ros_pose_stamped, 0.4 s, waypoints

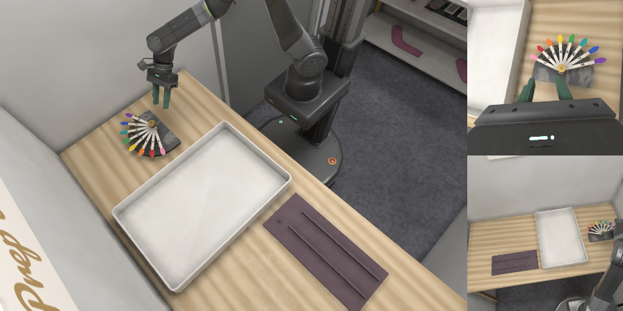R 577 -257 986, 53 24 -82, 23 -96 -14, 42. Base. Camera 834 492 1864, -29 -39 -87, -73 68 -7
pose: {position: {x: 0.5775, y: -0.2575, z: 0.9857}, orientation: {x: -0.949, y: -0.089, z: -0.286, w: 0.098}}
gripper: {position: 0.0416}
base: {forward: 0.0000, left: 0.0000, turn_left: 0.000}

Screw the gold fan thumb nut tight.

pose: {position: {x: 0.5430, y: -0.2402, z: 1.0078}, orientation: {x: -0.914, y: -0.057, z: -0.399, w: 0.048}}
base: {forward: -0.0002, left: 0.0001, turn_left: 0.000}
